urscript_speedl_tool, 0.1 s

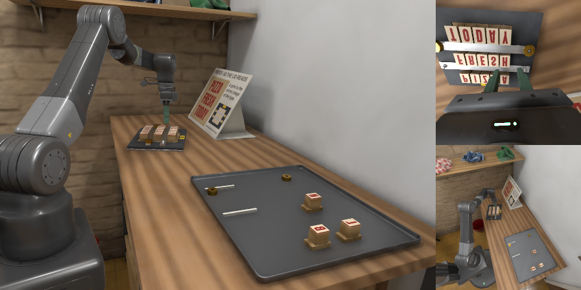R -199 291 1222, 0 100 0, -18 0 98, 38. Base. Camera 365, 1 31 95, 100 -5 0

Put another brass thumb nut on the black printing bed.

speedl(in_tool([-0.121, -0.210, -0.002, -0.02, 0.00, -0.90]), a=5)
rq_move(167)
set_base([0.000, 0.000, 0.00])
